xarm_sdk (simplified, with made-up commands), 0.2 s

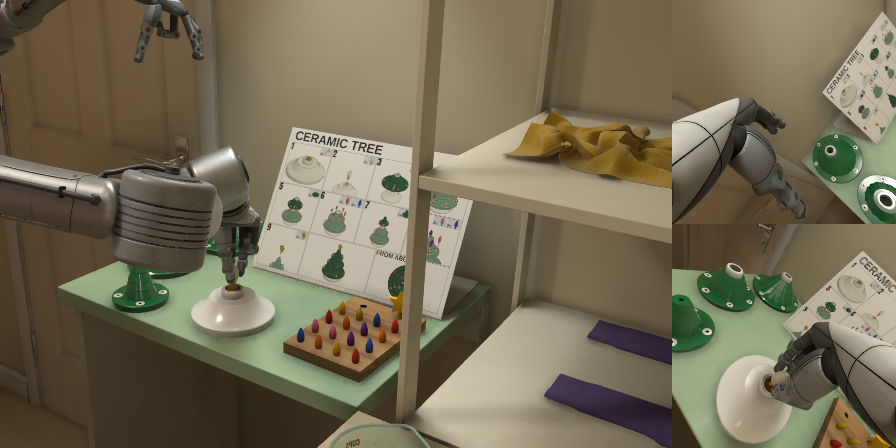R 638 -134 93, -2 -1 -100, 69 72 -2, 14, tips 16 35 134, 26 67 135, 7 65 135, -11 47 60. L 697 239 409, 0 0 -100, -100 0 0, 104, tips 9 10 133, 26 -112 135, 6 -113 135, -11 -44 72. Base. Camera 86 -1229 655, 54 76 -36, 82 -57 2
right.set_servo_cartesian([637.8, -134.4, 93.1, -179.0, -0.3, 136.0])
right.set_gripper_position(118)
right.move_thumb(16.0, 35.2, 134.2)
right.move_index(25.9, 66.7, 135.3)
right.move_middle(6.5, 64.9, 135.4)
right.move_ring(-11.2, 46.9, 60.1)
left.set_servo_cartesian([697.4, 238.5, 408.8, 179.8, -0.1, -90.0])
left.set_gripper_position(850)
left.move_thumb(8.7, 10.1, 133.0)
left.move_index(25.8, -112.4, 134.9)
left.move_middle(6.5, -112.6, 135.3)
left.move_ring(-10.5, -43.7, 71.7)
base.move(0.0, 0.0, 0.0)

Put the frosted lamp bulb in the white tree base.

right.set_servo_cartesian([637.1, -133.9, 93.2, -179.7, -0.3, 117.5])
right.set_gripper_position(0)
right.move_thumb(14.9, 42.7, 132.2)
right.move_index(24.9, 61.0, 133.3)
right.move_middle(6.5, 60.7, 133.9)
right.move_ring(-11.0, 46.6, 60.0)
left.set_servo_cartesian([697.0, 238.4, 409.1, 179.9, 0.0, -90.0])
left.move_thumb(8.8, 10.0, 133.1)
left.move_index(25.9, -112.5, 134.8)
left.move_ring(-10.6, -43.7, 71.6)
base.move(0.2, -0.2, 0.0)
